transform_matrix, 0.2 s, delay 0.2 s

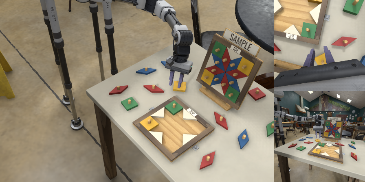R 804 222 877, 20 -23 -95, -78 -63 -1, 30. Base. Camera 1708 -365 1921, -64 28 -71, 42 91 -2
matrix: 0.594 -0.779 0.199 0.804 -0.743 -0.627 -0.234 0.222 0.307 -0.009 -0.952 0.877; gripper: 0.030
base: 0.000 0.000 0.000

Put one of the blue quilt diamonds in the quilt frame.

matrix: 0.504 -0.857 0.109 0.711 -0.839 -0.516 -0.175 0.281 0.206 -0.004 -0.978 0.876
